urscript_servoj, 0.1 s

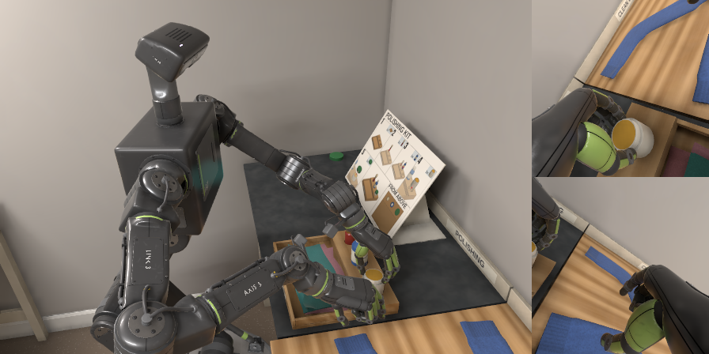R joints 53 75 -68 127 29 -53 63, 474 -284 144, 26 1 -97, 96 9 26, 41, tips 15 8 124, 15 85 125, 7 44 74, -10 40 66, -21 39 59. L joints 52 3 -61 86 23 -80 42, 517 -90 86, 0 -1 -100, -93 38 0, 41, tips 15 -19 124, 22 -75 126, 4 -75 126, -13 -67 122, -28 -69 109. Torso joints 438. Base. Camera 396 -945 880, -14 85 -51, 99 12 -7
servoj([0.9190, 1.3139, -1.1825, 2.2132, 0.5040, -0.9173, 1.1065]) # right
rq_move(146) # right
set_thumb([0.015, 0.008, 0.124]) # right
set_index([0.015, 0.085, 0.125]) # right
set_middle([0.007, 0.044, 0.074]) # right
set_ring([-0.010, 0.040, 0.066]) # right
set_little([-0.021, 0.039, 0.059]) # right
servoj([0.9023, 0.0543, -1.0716, 1.5018, 0.3977, -1.3909, 0.7387]) # left
rq_move(146) # left
set_thumb([0.015, -0.019, 0.124]) # left
set_index([0.022, -0.075, 0.126]) # left
set_middle([0.004, -0.075, 0.126]) # left
set_ring([-0.013, -0.067, 0.122]) # left
set_little([-0.028, -0.069, 0.109]) # left
set_torso([0.438])
set_base([0.000, 0.000, 0.0000])

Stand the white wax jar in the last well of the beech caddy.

rq_move(145) # right
set_thumb([0.014, 0.008, 0.124]) # right
set_middle([0.007, 0.044, 0.073]) # right
servoj([0.8942, 0.0546, -1.0759, 1.4938, 0.3909, -1.3778, 0.7393]) # left
rq_move(186) # left
set_thumb([0.019, -0.056, 0.111]) # left
set_index([0.020, -0.052, 0.120]) # left
set_middle([0.005, -0.060, 0.121]) # left
set_ring([-0.013, -0.068, 0.122]) # left
set_little([-0.027, -0.069, 0.109]) # left
